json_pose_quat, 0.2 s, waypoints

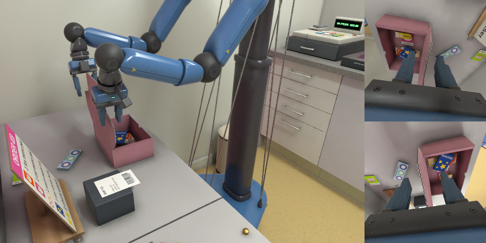R 610 -134 208, -1 31 -95, -100 -1 0, 58. L 610 138 209, 0 -31 -95, 100 -1 0, 40. Base. Camera 814 923 608, -46 -76 -46, -86 51 0
{"right": {"position": [0.610, -0.134, 0.208], "rotation": [0.109, -0.702, 0.695, 0.112], "gripper": 0.058}, "left": {"position": [0.610, 0.138, 0.209], "rotation": [0.114, 0.700, 0.696, -0.112], "gripper": 0.040}, "base": [0.000, 0.000, 0.000]}

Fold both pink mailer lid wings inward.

{"right": {"position": [0.610, -0.130, 0.200], "rotation": [0.093, -0.705, 0.697, 0.094], "gripper": 0.040}, "left": {"position": [0.609, 0.134, 0.200], "rotation": [0.095, 0.703, 0.699, -0.090]}}
